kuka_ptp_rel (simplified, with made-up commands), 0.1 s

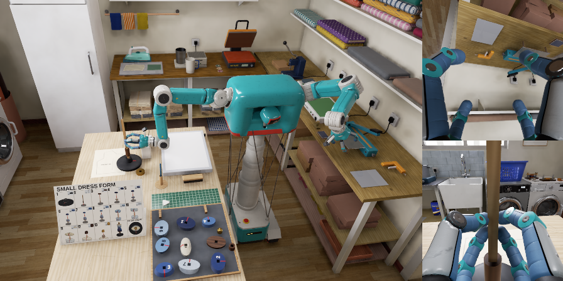R joints 37 104 -119 108 10 -97 -50, 66 -811 169, -10 -99 6, -70 3 -71, 12, tips 0 -12 122, 14 0 122, 0 13 122, -12 0 121. L joints 121 40 -110 74 -66 115 -71, 473 263 374, -23 59 -77, -48 -76 -44, 84, tips 0 48 123, 49 0 123, 0 -49 123, -49 0 123. Torso joints 457. Base. Camera 1552 -623 1257, -79 16 -60, 17 98 4

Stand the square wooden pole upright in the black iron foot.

R: PTP_REL {A1 -0.20, A2 -0.44, A3 -0.01, A4 -0.29, A5 0.16, A6 -0.07, A7 0.28}
R: GRIP(0.0)
L: GRIP(84.5)
